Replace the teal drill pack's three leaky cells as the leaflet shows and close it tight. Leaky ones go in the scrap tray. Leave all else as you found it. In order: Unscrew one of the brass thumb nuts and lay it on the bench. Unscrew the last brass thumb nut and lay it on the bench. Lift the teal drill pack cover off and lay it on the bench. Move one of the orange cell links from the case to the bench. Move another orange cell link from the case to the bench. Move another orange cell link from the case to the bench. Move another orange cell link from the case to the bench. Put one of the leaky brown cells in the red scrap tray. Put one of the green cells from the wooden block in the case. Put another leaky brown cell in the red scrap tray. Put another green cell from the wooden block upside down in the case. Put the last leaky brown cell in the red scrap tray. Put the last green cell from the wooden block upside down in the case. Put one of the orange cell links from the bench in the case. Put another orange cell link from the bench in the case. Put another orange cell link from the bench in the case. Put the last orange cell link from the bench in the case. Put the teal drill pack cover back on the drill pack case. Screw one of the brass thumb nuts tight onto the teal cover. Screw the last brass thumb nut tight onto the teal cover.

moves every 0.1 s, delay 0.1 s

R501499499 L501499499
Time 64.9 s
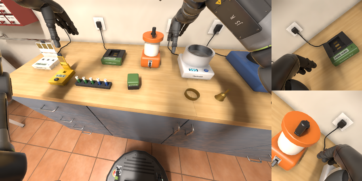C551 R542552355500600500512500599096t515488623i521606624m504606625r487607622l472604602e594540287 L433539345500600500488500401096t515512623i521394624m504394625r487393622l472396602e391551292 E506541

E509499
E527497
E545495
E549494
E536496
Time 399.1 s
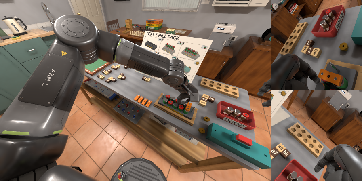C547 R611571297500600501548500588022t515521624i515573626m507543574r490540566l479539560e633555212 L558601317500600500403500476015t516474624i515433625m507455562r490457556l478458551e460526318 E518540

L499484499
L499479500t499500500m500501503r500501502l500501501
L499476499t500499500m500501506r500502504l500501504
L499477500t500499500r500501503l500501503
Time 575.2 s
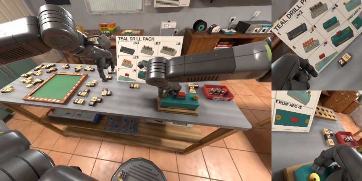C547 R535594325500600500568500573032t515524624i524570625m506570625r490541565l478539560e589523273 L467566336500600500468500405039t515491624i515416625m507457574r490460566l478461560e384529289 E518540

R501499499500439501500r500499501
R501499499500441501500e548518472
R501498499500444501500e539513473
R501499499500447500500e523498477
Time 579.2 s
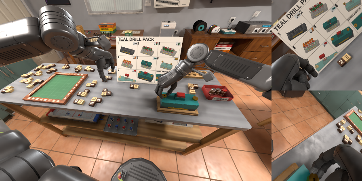C547 R534595325501600500400501493016t513530624i524561625m506560625r491540563l479539556e605548269 L467566336500600500468500405039t515491624i515416625m507457574r490460566l478461560e384529289 E518540

R500498498501551501500r500500497l500500498
R500498498501547501500e503455481 Le500500500
R500498498501544501500i499491497r500501497l500501498
R499498498501541500500
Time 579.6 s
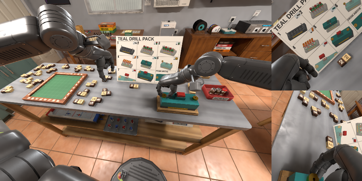C547 R534594325500600500417500556016t514530624i523562625m506560625r491540559l479540554e612536260 L467566336500600500468500405039t515491624i515417625m507457574r490460566l478461560e384529289 E518540

R499499498500540500500e485467498
R499499499500541500500t504516495r499501499l500501498e487484505
R499498499500547500500
R499498499501551500500
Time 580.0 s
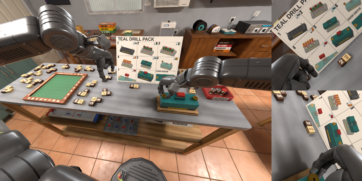C547 R535595325500600499456501590016t514530624i524561625m506560625r490541557l479541552e607524259 L467566336500600500468500405039t515491624i515417625m507457574r490460566l478461560e384529289 E518540

R499498499501553499500t505516495r500501499
R499498499501554499500
R499498500501553499500e454488525
R498498500501553499500
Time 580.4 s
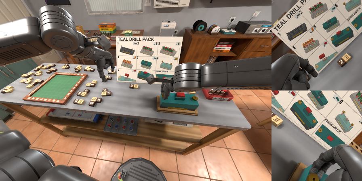C547 R535595325500600500521501598016t514530624i524561625m506560625r490542556l478542551e597520266 L467566336500600500468500405039t515491624i515417625m507457574r490460566l478461560e384529290 E518540

R499498500500553499500e452494522
R499498500500554500500
R499498500500554500500
R499498500501553499500e462508517
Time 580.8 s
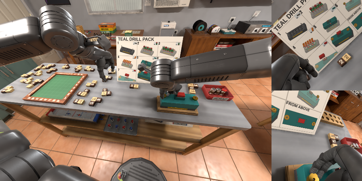C547 R535595325500600500578501562016t514530624i524561625m506560624r490542556l478542551e580518274 L467566336500600500468500405039t515491624i515417625m507457574r490460566l478461560e384529290 E518540

R499498500500553499500
R499498500500553500500t506517495m499493497r500501500e479531520
R499498500500553500500e490543521
R500499500500549500500
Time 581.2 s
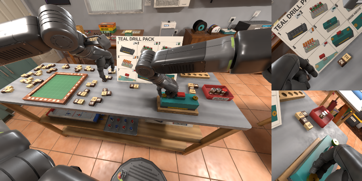C547 R535594325500600500600500490016t515530624i524562625m506561625r490543556l478542551e570528283 L467566336500600500468500405039t515491624i515417625m507457574r490460566l478461560e385529290 E518540

R500499500500540499500e485511508
R500498500500527500500e481488499
R501498500501515500500
Rt503515496i498490497
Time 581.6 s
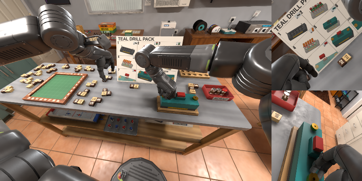C547 R534595324500600500586500448016t516530624i524562625m506560625r490543556l478542551e565530284 L467566336500600500468500405039t515491624i515416625m507457574r490460566l478461560e384529289 E518540

hold
hold
R501498500500499500500t503513497i499492498m500495498
R501498500500498500500t501505499i500497499m500498499
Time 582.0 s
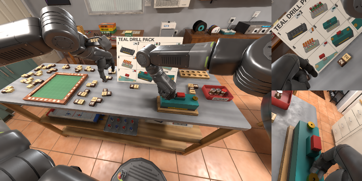C547 R535595325500600500583500444016t516530624i524562625m506560625r490543556l478542551e564529284 L467566336500600500468500405039t515491624i515417625m507457574r490460566l478461560e385529290 E518540

R501498500500497500500t500499500i500501500m500501500e502504501
Ri500501500m500501500e502506502
R501499500500498500500t500498500i500502500m500502500e504508502
R501499500500497500500t500498500i500502500m500502500e503507503
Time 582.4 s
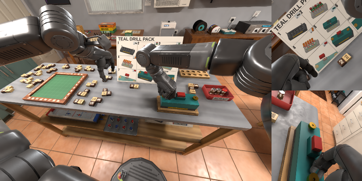C547 R535594324500600500584500446020t515528624i524564626m505562625r490543556l478542551e565529284 L467566336500600500468500405039t515491624i515417625m507457574r490460566l478461560e384529289 E518540

R501499499500490500500t501495500i500505500m500506500r500500501l500500501e506507501
R501499498500480500500t500495500i500505500m500508500r500498503l500499503e510508501 Le499500499
R501499498500463500500t500497500m501506500r500497504l501497504
R500498499501449500500i500503500r500497504l500499504e513477489
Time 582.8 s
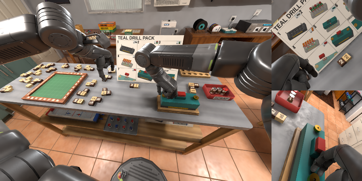C547 R535594324500600500592500461030t516524624i524569626m506569625r490542558l478541553e567532284 L467565335500600500468500405039t515491624i515417625m507457574r490460566l478461560e384529289 E518540

R500500498501441500500i500501500r500499506l500499502e517469484
R500498499500439500500l500500502
R501499498499439500500
R501498499500438500500r500500502l501500502
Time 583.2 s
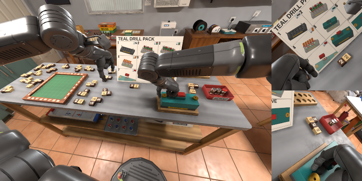C547 R535594325500600500590500544032t515523624i524570626m506570625r490540565l478539556e579523278 L467566336500600500468500405039t515491624i515417625m507457574r490460566l478461560e385529289 E518540

R501499499500438500500
R501499499500439500500l500500502
R501499498500439500500l500500502e552513473
R501499498500439501500e549515471
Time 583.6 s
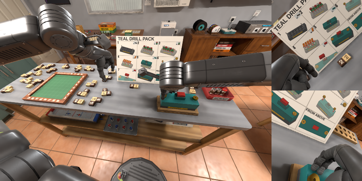C547 R534594325501600499531500595032t515523624i524570626m506571625r490540566l479539559e597525269 L467566336500600500468500405039t515491624i515416625m507457574r490460566l478461560e384529289 E518540

R501499499500442501500
R501499499500446501500e529503475
R501499500500451501500e519499481
R501498500501455501500
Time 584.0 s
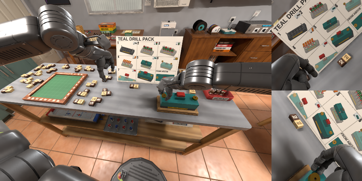C547 R534594324501600500467501595032t516523624i524570626m506570625r490540566l479539559e607529262 L467566336500600500468500405039t515491624i515417625m507457574r490460566l478461560e384529289 E518540

R501499501500458502500
R501500500500458501500
R501499500500457501500
R501499499500456500500
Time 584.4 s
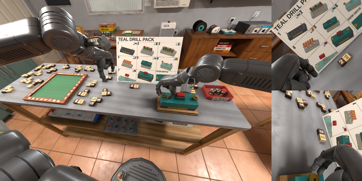C547 R534595325501600500422500563032t516523624i524570626m506570625r490540566l479539559e612535260 L467566336500600500468500405039t515491624i515417625m507457574r490460566l478461560e384529289 E518540

R501499499500451500500e489531520
R500499499500445500500
R500499499500440500500e468521532
R500499499500437500500
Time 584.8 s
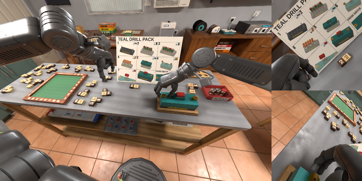C547 R535595325500600500400500493032t516523624i524570626m506570625r490540566l479539559e606549269 L467566336500600500468500405039t515491624i515417625m507457574r490460566l478461560e384529289 E518540

R500499499500437500500e451506535
R500499499500438500500
R500499499500447499500
R501499499500458499500
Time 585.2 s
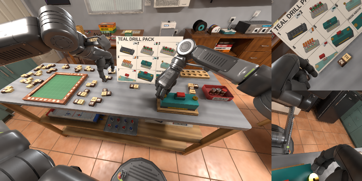C547 R534594325499600500433499426032t516523624i524570626m506570625r490540566l479539559e589551281 L467566336500600500468500405039t515491624i515417625m507457574r490460566l478461560e384529289 E518540

R501499498500475498500
R502499499500489499500
R501499499500497499500
hold
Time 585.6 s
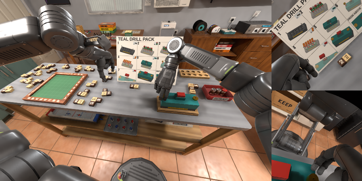C547 R535594325499600500452499412032t516523624i524570626m506570625r490540566l479539559e583551284 L467566336500600500468500405039t515491624i515417625m507457574r490460566l478461560e384529289 E518540

hold
R501499499
Rt499501500i500498500m500499500
R501499498501501500500t499505500i500494500m500496500
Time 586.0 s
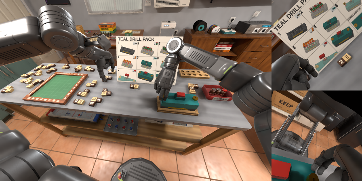C547 R534594325500600500452500412032t515523624i524570626m506570625r490540566l479539559e582551284 L467566336500600500468500405039t515491624i515416625m507457574r490460566l478461560e384529289 E518540

R501499498501502500500
Rt500504500i500494500m500496500
R501499499500502500500t500504500i500494500m500496500
R501499499500502500500t500504500i500494500m500496500
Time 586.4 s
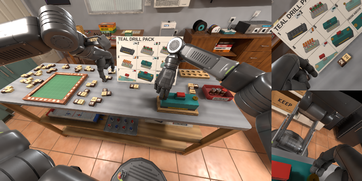C547 R535594325500600500450500413022t515528624i524564626m506566625r490540566l479539559e583551283 L467566336500600500468500405039t515491624i515416625m507457574r490460566l478461560e384529289 E518540

R501499499500503500500t500499500i500499499m500495500
R500499499500506500500i499499499m500495500e504497498
R501500499500510500500t501502499i499497499m500501500
R501499499500521500500t502514497i499491498m500496498r500501499l500500499
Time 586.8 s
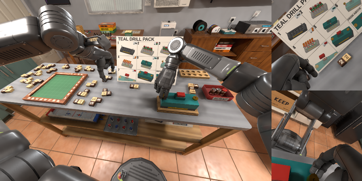C547 R534594325500600500444500417020t514527624i524562626m507562626r490540566l479539559e585550283 L467566336500600500468500405039t515491624i515417625m507457574r490460566l478461560e384529289 E518540

R501499499500531500500t503526492i498486496m499490495r500500497l500500497
R501499499500539500500t505535485i497481493m499483492l501500497e533500483
R501499498500540501500i496480492r500500497
R501499498501541501500t506534485r500500497l501501498
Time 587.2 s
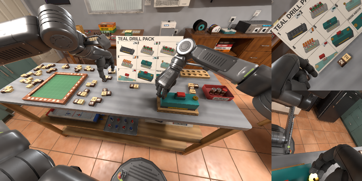C547 R534594325501600500414500450015t512531624i525560626m507561625r490540563l479539556e596550277 L467566335500600500468500405039t515491624i515417625m507457574r490460566l478461560e384529289 E518540

R501499498501541501500r500500497l500500498e533494476
R501499498500541500500t508533485r500500497l500500498
R501499498500541500500r500500497l500500498
R501499498500541500500e522485478
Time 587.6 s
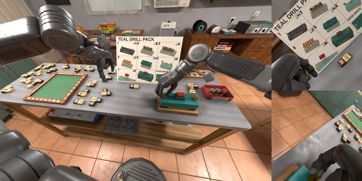C547 R535595325500600500400500494014t512531624i525560626m507561625r491540560l479540554e605549270 L467566336500600500468500405039t515491624i515417625m507457574r490460566l478461560e384529289 E518540

R501499498501541500500t509533485r500501498l500501498
R500499498501541500500e513472480
R500499498501541500500
R500499498500541500500t509534485i495480492r499501499l500501499
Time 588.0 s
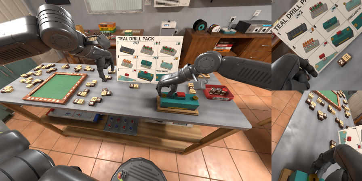C547 R534594325500600500411500545015t512531624i525560626m507561625r491541558l479541552e611542262 L467566335500600500468500405039t515491624i515417625m507457574r490460566l478461560e384529289 E518540

R500499498500541500500e491460492
R500499499501541500500
R500499499501541499500t508534485i497479491r500501499
R500499499501541499500
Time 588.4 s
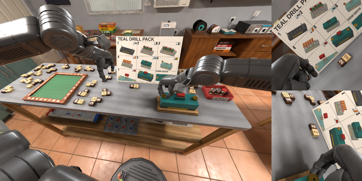C547 R535594325500600500452500588015t515531624i522562626m507560624r490542557l478542551e608525259 L467566336500600500468500405039t515491624i515417625m507457574r490460566l478461560e384529289 E518540

R500499499500542499500
R500499499500542500500t506534485m499487494r500501499
R500499499500542499500e468484517
R500499499501541499500
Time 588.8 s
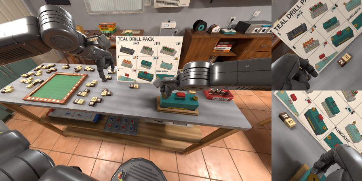C547 R535594325499600499503501600015t515531624i522561626m507560625r490543556l478542551e600519263 L467566336500600500468500405039t515491624i515416625m507457574r490460566l478461560e384529289 E518540

R500499499501541498500
R500499499500542499500e461490519
R500499500500541499500
R500499499500534499500
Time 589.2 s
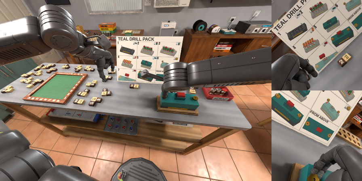C547 R535595325499600500548500588015t513531624i522561626m507561625r490543556l478542551e591516268 L467566336500600500468500405039t515491624i515417625m507457574r490460566l478461560e384529289 E518540

R500499499500524499500
R501499499500498500500m498484492
hold
hold
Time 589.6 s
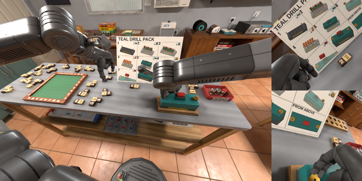C547 R535595325499600500563500578015t510531624i522561626m505561625r490543556l478542551e583516272 L467566336500600500468500405039t515491624i515417625m507457574r490460566l478461560e385529289 E518540

Rt511534485m501486493
hold
hold
R501499499500504500500t511535484i499479491m500485493
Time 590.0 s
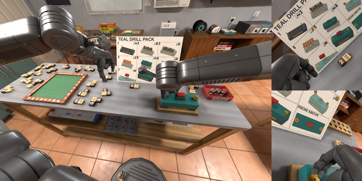C547 R535595325499600500560500580015t512531624i522561626m506561625r490543556l478542551e585516271 L467566336500600500468500405039t515491624i515416625m507457574r490460566l478461560e384529289 E518540

R501499499500509500500
R500499499500515500500e485497505
R499499499500520500500
R499499500500520500500
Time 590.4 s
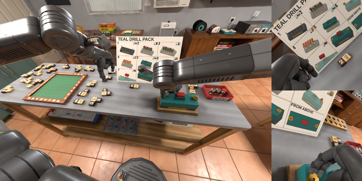C547 R535594325500600500572500569014t511531624i527559625m508561625r490543556l478542551e581515273 L467566336500600500468500405039t515491624i515417625m507457574r490460566l478461560e384529289 E518540

R499499499500517500500t512535484m498483492
R500499499500510501500
R500499499500505501500t516535484i493482492m497482491
hold
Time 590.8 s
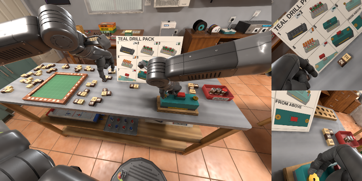C547 R535594324499600500582500558013t509532623i527558625m508562625r490543556l478542551e578516274 L467566336500600500468500405039t515491624i515417625m507457574r490460566l478461560e384529289 E518540

Rt517535483
Rt518535483i494480491m500486493
hold
Rt516531487i497481492m501488495
